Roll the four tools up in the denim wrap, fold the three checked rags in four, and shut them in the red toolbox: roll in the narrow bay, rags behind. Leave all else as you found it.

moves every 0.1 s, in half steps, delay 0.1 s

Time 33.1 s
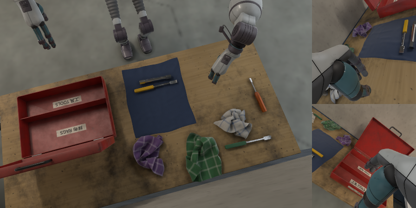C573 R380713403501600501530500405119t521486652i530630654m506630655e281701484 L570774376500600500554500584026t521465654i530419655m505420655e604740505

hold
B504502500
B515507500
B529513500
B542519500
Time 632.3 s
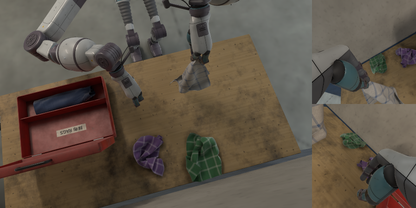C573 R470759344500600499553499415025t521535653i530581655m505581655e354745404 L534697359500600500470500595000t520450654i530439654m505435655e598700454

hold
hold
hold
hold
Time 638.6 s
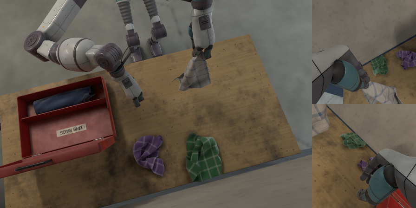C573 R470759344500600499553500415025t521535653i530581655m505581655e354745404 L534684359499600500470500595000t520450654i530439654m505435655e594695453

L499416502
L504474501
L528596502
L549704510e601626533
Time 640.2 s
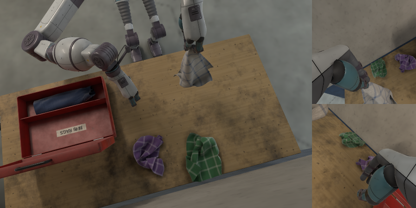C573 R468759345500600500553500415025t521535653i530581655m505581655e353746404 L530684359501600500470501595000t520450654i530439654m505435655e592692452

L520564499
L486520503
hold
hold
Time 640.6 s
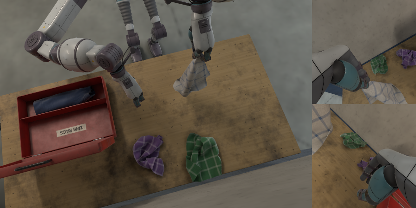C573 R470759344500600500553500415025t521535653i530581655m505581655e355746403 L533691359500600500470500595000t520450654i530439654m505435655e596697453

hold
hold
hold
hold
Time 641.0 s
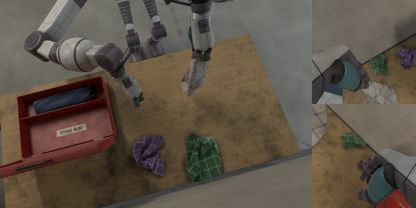C573 R471759344500600500553500415025t521535653i530581655m505581655e354746404 L534692359500600500470500595000t520450654i530439654m505435655e596697453

hold
L497498501
L497498501
hold
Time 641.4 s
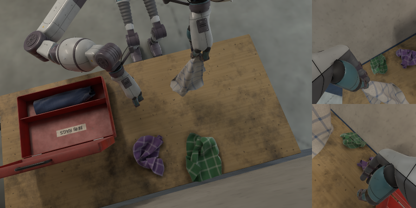C573 R470759344500600500553500415025t521535653i530581655m505581655e354746404 L533691359500600500470500595000t520450654i530439654m505435655e596697453

hold
L500500500
hold
hold
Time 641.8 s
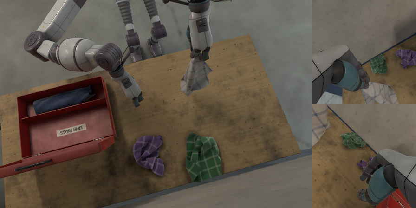C573 R470759344500600500553500415025t521535653i530581655m505581655e354746404 L533691360500600500470500595000t520450654i530439654m505435655e595697453

hold
hold
hold
hold
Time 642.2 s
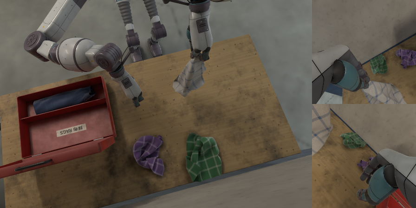C573 R470759344500600500553500415025t521535653i530581655m505581655e354746404 L533691359500600500470500595000t520450654i530439654m505435655e595697453

hold
hold
hold
hold
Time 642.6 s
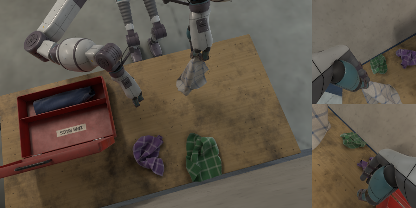C573 R470759344500600500553500415025t521535653i530581655m505581655e354746404 L533691359500600500470500595000t520450654i530439654m505435655e595697453

hold
hold
hold
hold
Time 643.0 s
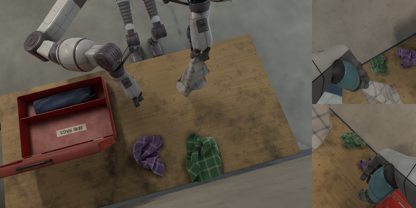C573 R470759344500600500553500415025t521535653i530581655m505581655e354746404 L533691359500600500470500595000t520450654i530439654m505435655e595697453

hold
hold
hold
hold
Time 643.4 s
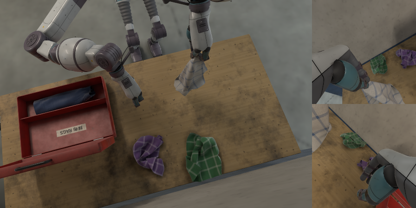C573 R470759344500600500553500415025t521535653i530581655m505581655e354746404 L533691359500600500470500595000t520450654i530439654m505435655e595697453

hold
hold
hold
hold
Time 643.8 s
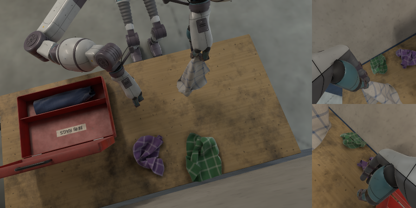C573 R470759344500600500553500415025t521535653i530581655m505581655e354746404 L533691359500600500470500595000t520450654i530439654m505435655e595697453

hold
hold
hold
hold
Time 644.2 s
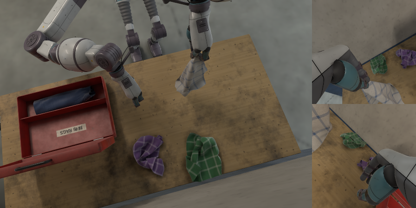C573 R470759344500600500553500415025t521535653i530581655m505581655e354746404 L533691359500600500470500595000t520450654i530439654m505435655e595697453

hold
hold
hold
hold
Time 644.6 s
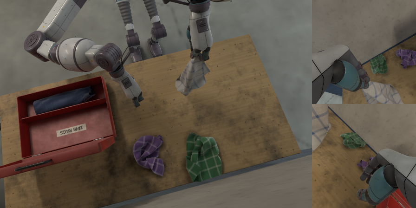C573 R470759344500600500553500415025t521535653i530581655m505581655e354746404 L533691359500600500470500595000t520450654i530439654m505435655e595697453

hold
hold
hold
hold
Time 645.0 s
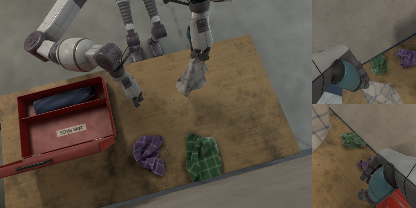C573 R470759344500600500553500415025t521535653i530581655m505581655e354746404 L533691359500600500470500595000t520450654i530439654m505435655e595697453

hold
hold
hold
hold
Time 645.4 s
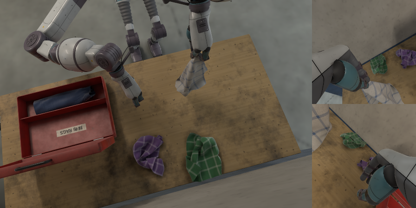C573 R470759344500600500553500415025t521535653i530581655m505581655e354746404 L533691359500600500470500595000t520450654i530439654m505435655e595697453

hold
hold
hold
hold
hold
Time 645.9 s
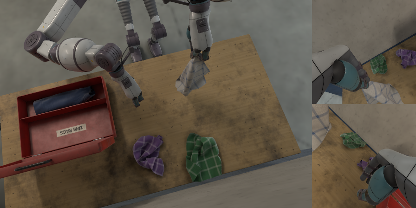C573 R470759344500600500553500415025t521535653i530581655m505581655e354746404 L533691359500600500470500595000t520450654i530439654m505435655e595697453

hold
hold
hold
hold
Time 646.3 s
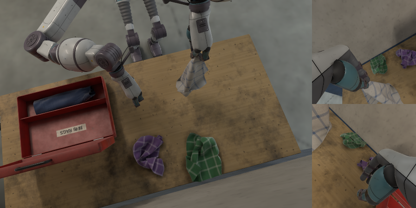C573 R470759344500600500553500415025t521535653i530581655m505581655e354746404 L533691359500600500470500595000t520450654i530439654m505435655e595697453

hold
hold
L500462500
L508426496
L549416478e484456506
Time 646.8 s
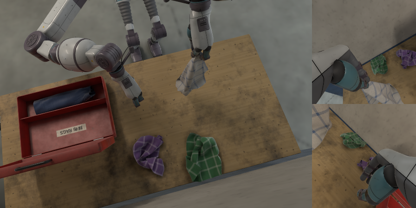C573 R470759344500600500553500415025t521535653i530581655m505581655e354746404 L534684359500600500470500595000t520450654i530439654m505435655e593693452

L576448467e499474512
L491516506e504506501
L360584559e492528480
L369568553e489522480
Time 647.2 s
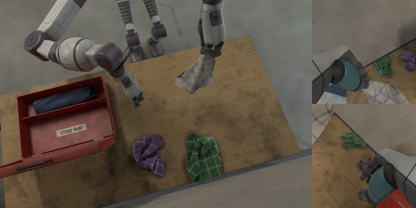C573 R471759345500600500553500415025t521535653i530581655m505581655e354746404 L536682359499600500470499595000t520450654i530439654m505435655e593690453

L527480485e504492508
L650420438
L561478482
L389564552e491524482
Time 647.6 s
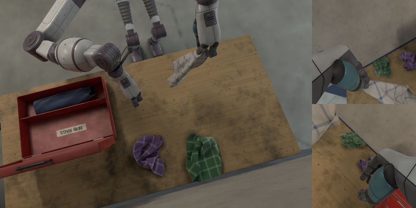C573 R470759344500600500553500415025t521535653i530581655m505581655e354746404 L541678356500600500470500595000t520450654i530439654m505435655e592690453

L370566551
L523478484
L655420434
L603472467e513492514
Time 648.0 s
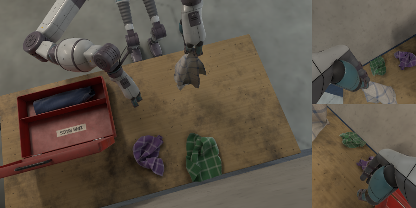C573 R469759344500600500553500415025t521535653i530581655m505581655e354746404 L537680357501600500470500595000t520450654i530439654m505435655e592691453

L477548516e513522502
L422576529e514532497
L451556515e513530499
L491530503
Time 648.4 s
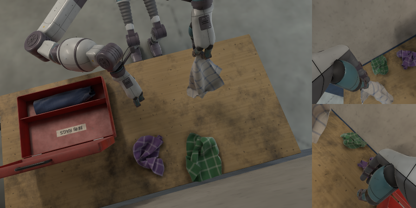C573 R470759344500600500553500415025t521535653i530581655m505581655e355746403 L533689359500600500470500595000t520450654i530439654m505435655e595694453

hold
hold
L500500500
hold
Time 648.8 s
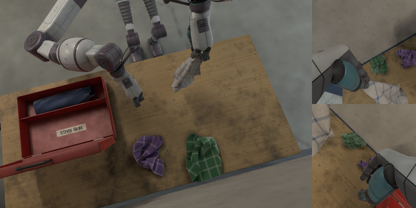C573 R471759344500600500553500415025t521535653i530581655m505581655e354746404 L533691360500600500470500595000t520450654i530439654m505435655e595696453

hold
hold
hold
L504500501
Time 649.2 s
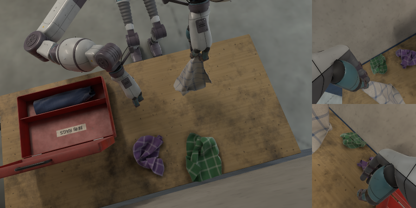C573 R470759344500600500553500415025t521535653i530581655m505581655e354746404 L533692359500600500470500595000t520450654i530439654m505435655e595697453

L506500499
L506502499
L506502499
hold
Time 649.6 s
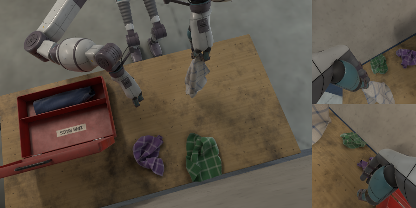C573 R470759344500600500553500415025t521535653i530581655m505581655e354746404 L534692359500600500470500595000t520450654i530439654m505435655e596697453

hold
hold
hold
hold
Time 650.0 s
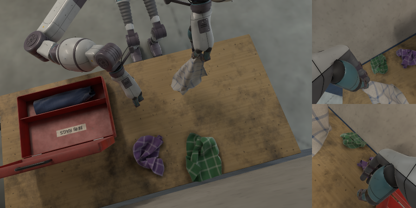C573 R470759344500600500553500415025t521535653i530581655m505581655e354746404 L534692359500600500470500595000t520450654i530439654m505435655e596697453

hold
hold
hold
hold
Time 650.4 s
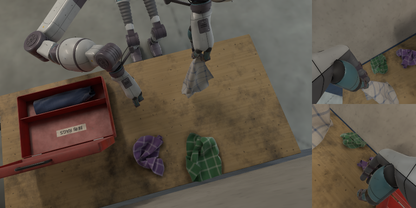C573 R470759344500600500553500415025t521535653i530581655m505581655e354746404 L534692359500600500470500595000t520450654i530439654m505435655e596697453

hold
hold
hold
hold
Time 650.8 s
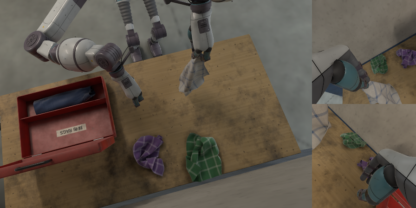C573 R470759344500600500553500415025t521535653i530581655m505581655e354746404 L534692359500600500470500595000t520450654i530439654m505435655e596697453

hold
hold
hold
hold
